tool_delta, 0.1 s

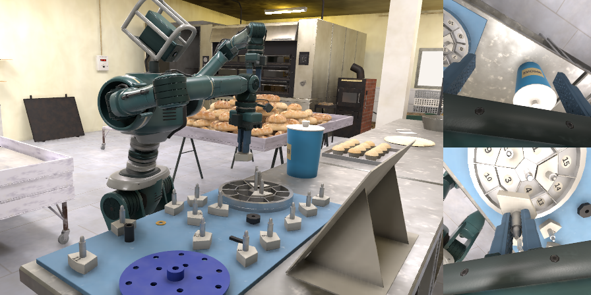R 80 253 1169, -1 100 0, 61 0 -79, 13. L 130 61 1494, 0 100 0, 36 0 93, 110. Base. Camera 436, 1 21 98, 100 -3 0

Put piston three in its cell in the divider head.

R520484523499501498487 L500500500
